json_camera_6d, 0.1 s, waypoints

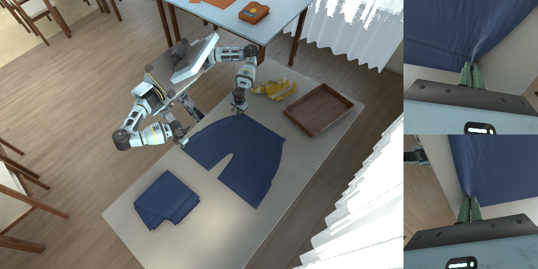R -125 71 1620, 12 53 84, 72 53 -44, 4. L 256 -149 1706, 11 53 84, -72 -55 43, 5. Base. Camera 1404, -11 -53 -84
{"right": {"position": [-0.125, 0.071, 1.620], "rotation": [0.680, -0.659, 0.321, 0.724, 0.534, -0.436], "gripper": 0.004}, "left": {"position": [0.256, -0.149, 1.706], "rotation": [-0.689, 0.650, -0.321, -0.717, -0.547, 0.433], "gripper": 0.005}, "base": [0.000, 0.000, 0.000]}

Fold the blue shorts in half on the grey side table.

{"right": {"position": [-0.124, 0.074, 1.622], "rotation": [0.675, -0.664, 0.322, 0.729, 0.532, -0.431], "gripper": 0.006}, "left": {"position": [0.258, -0.147, 1.709], "rotation": [-0.689, 0.651, -0.318, -0.717, -0.549, 0.430], "gripper": 0.000}, "base": [0.000, 0.000, 0.000]}
